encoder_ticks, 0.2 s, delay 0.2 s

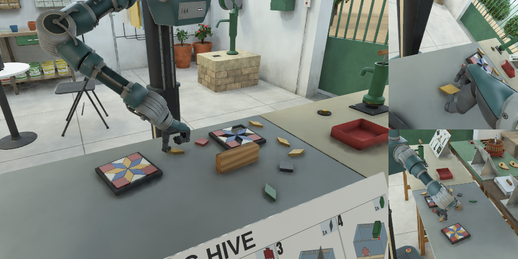R joints 17 70 -66 103 101 -44 -93, 272 -231 819, 0 0 -100, -18 98 0, 22, tips 17 21 107, 17 72 108, 6 44 75, -10 40 66, -22 39 60. Torso joints 844. Base. Camera 956 -732 1312, -68 59 -45, 67 75 -3
2241,2842,1302,3225,3198,1552,995,22,17,21,107,17,72,108,6,44,75,-10,40,66,-22,39,60,844,0,0,2048

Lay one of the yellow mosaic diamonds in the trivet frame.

2239,2832,1301,3213,3197,1553,990,22,17,21,107,17,72,108,6,44,74,-10,40,65,-21,39,60,844,0,0,2048
